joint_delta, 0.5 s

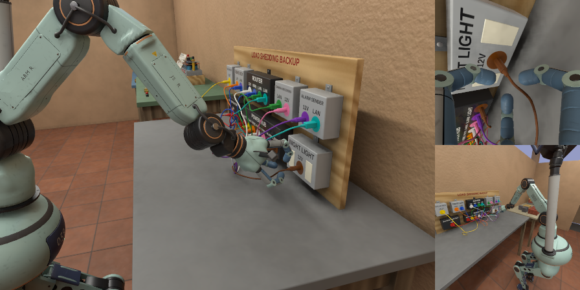R joints 18 30 105 -49 -32 -133, 646 -126 79, 84 11 -53, -54 17 -82, 33, tips 0 -25 133, 21 12 133, -22 12 133. Torso joints 171. Base. Camera 315 -786 424, 22 91 -35, 97 -25 -4

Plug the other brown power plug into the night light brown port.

R541401676527427430499t500501500i500500500m499500500 B500500500
